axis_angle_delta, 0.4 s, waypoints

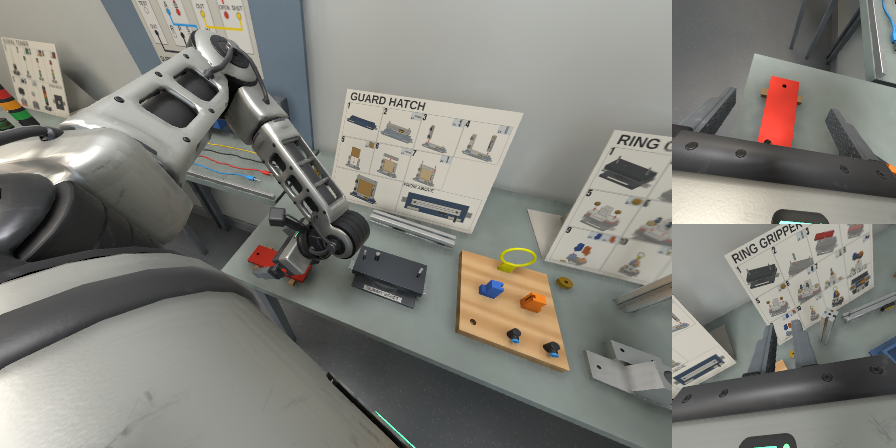R 536 -225 300, 84 -6 -54, -7 -100 1, 20. L 242 327 70, -21 75 -63, 96 27 0, 110. Base. Head 38 49. Camera 102 48 478, 52 41 -75, 61 -79 0

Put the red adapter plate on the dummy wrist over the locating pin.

right position: 0.0 0.0 0.0
left position: 0.0 0.0 -1.6; rotation: -0.08 -0.34 0.94 0.1; gripper: 7.4
base: 0.0 0.0 0.0
head: -0.1 0.0
